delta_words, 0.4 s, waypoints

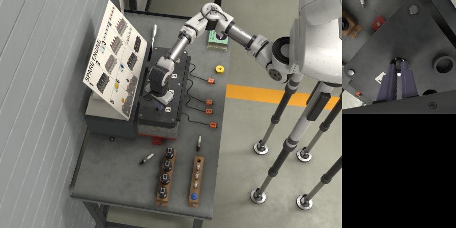R -52 1502 871, -2 100 -2, -77 -1 63, 9. Base. Camera 1681, 0 87 48, 100 0 0

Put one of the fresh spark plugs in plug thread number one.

R right 0 tipaway 0 open 21 B500500500
